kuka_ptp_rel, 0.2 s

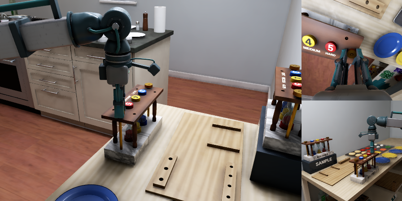R joints -28 98 91 91 0 -99 3, 609 299 169, -1 0 -100, 42 -91 0, 25. Torso joints 692. Base. Camera 936 -220 488, -37 82 -43, 91 42 1

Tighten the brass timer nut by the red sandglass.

GRIP(16.2)
